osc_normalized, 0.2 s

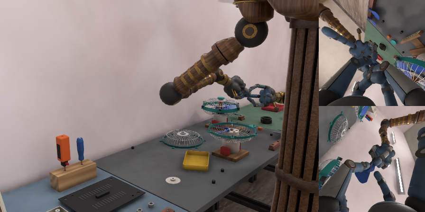R 542 -229 269, 16 98 14, 18 -17 97, 24, tips 0 -22 179, 146 0 157, 0 22 179, -146 0 158. L 538 -194 276, 4 -87 -49, -14 48 -87, 0, tips 0 -20 148, 12 -1 179, 0 23 112, -15 0 180. Base. Camera -850 1142 653, 86 -45 -24, -47 -88 0

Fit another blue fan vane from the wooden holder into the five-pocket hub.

[-0.002, 0.002, -0.002, -0.004, 0.015, -0.003, 0.75, 0.000, 0.000, 0.000, 0.000, 0.000, 0.000, 0.000, 0.000, 0.000, 0.000, 0.000, 0.000, 0.000, 0.000, 0.000, 0.000, 0.000, 0.000, 1.00, 0.000, 0.000, 0.000, 0.000, 0.000, 0.000, 0.000, 0.000, 0.000, 0.000, 0.000, 0.000, 0.000, 0.000, 0.000]
